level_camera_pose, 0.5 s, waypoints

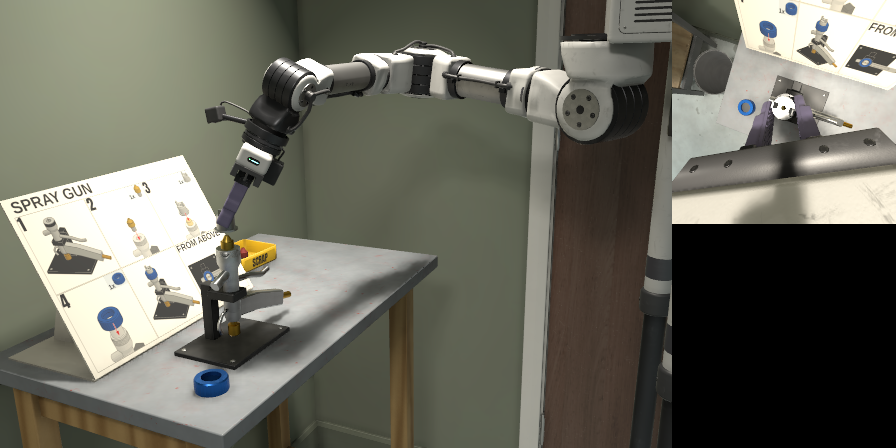R -179 262 1029, -48 87 -3, -5 0 100, 28. Base. Camera 1284, -1 26 96, 100 3 0
R455566507452587497495500600028 B500500500

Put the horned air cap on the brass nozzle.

R456573507452588496493501600000
